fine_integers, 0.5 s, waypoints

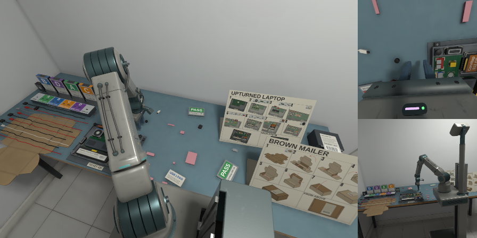R 327 -462 63, -1 0 -100, 3 100 0, 31. Base. Head -74 49. Camera -55 75 815, 18 -64 -75, -96 -27 0
32652,-46154,6328,-488,-31361,-20,3090,0,0,0,-12988,8505

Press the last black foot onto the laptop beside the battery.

33046,-53275,3816,-492,-31378,47,3090,-3,0,-1,-12979,8504
